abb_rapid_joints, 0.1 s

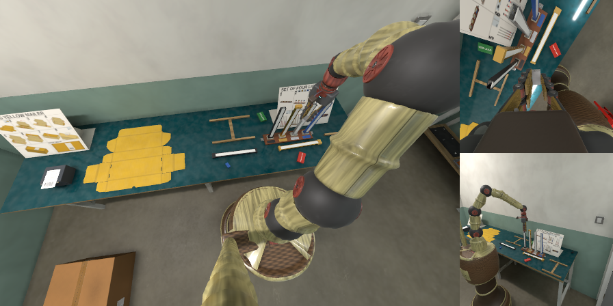R joints 33 8 18 100 0 54 28, 476 -285 1099, 0 0 -100, -87 -50 0, 19. Torso joints 252. Base. Head -9 64. Camera 36 180 1722, 43 -6 -90, -15 -99 0
MoveAbsJ [32.6,7.9,18.0,100.0,-0.3,53.9,27.5], vmax, fine, tool0;
g_MoveTo 19.0;
Set_torso [252.1];
Set_base [0.0,0.0,0.0];
Set_head [-8.6,64.2];

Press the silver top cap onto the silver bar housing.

MoveAbsJ [34.1,14.6,14.9,90.5,-0.4,59.9,36.9], vmax, fine, tool0;
g_MoveTo 10.0;
